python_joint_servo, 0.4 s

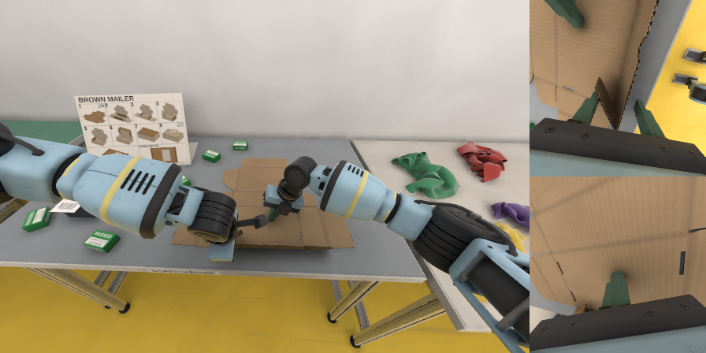R joints 94 19 -77 79 79 -74 54, 558 -22 16, 1 34 -94, 1 -94 -34, 0. L joints 128 25 -119 119 70 -65 8, 448 90 47, 27 0 -96, -96 2 -27, 60. Torso joints 407. Base. Head 0 42. Camera 196 0 519, 74 0 -67, 0 -100 0
right.servo_j([1.636, 0.339, -1.340, 1.371, 1.379, -1.285, 0.946])
right.gripper.move(0.000)
left.servo_j([2.231, 0.428, -2.082, 2.072, 1.227, -1.135, 0.148])
left.gripper.move(0.060)
torso.move(0.407)
base.move(0.000, 0.000, 0.000)
head.move(-0.002, 0.731)

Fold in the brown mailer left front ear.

right.servo_j([1.626, 0.335, -1.347, 1.360, 1.379, -1.283, 0.940])
left.servo_j([2.230, 0.427, -2.081, 2.071, 1.227, -1.134, 0.148])
